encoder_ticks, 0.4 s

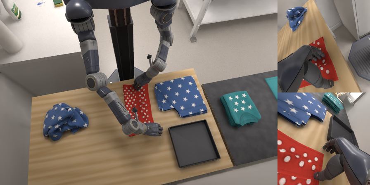R joints -4 61 -51 23 86 -60 -75, 608 51 819, 1 8 -100, 14 99 8, 77, tips 15 1 125, 21 93 125, 4 93 125, -12 93 122, -28 93 108. L joints -72 -17 49 115 39 -85 -55, 283 64 820, 0 8 -100, -9 99 8, 77, tips 15 -1 124, 21 -92 126, 4 -93 126, -13 -93 121, -28 -93 108. Torso joints 608. Base. Camera 781 -87 1852, -39 10 -92, 22 97 1
2000,2742,1466,2312,3024,1364,1190,77,15,1,125,21,93,125,4,93,125,-12,93,122,-28,93,108,1229,1858,2600,3362,2497,1080,1424,77,15,-1,124,21,-92,126,4,-93,126,-13,-93,121,-28,-93,108,608,0,0,2048

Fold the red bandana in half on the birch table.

2045,2738,1447,2397,2992,1339,1249,44,15,18,125,21,77,126,4,76,125,-12,77,122,-27,79,109,1219,1899,2615,3388,2477,1025,1439,42,15,-19,124,21,-77,126,4,-77,125,-13,-76,121,-27,-79,109,608,0,0,2048
